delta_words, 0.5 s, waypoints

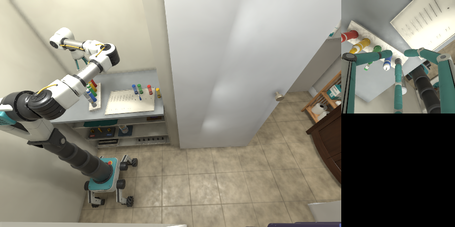R -684 711 943, 5 100 -2, 36 -4 -93, 29, tips 0 -21 199, 18 10 199, -18 11 200. Base. Camera 998, -8 81 59, 100 9 0

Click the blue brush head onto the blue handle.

R right 135 down 41 near 22 tipaway 2 cw 37 tipleft 1 open 1t500501500i500500500m500500500 B500500500
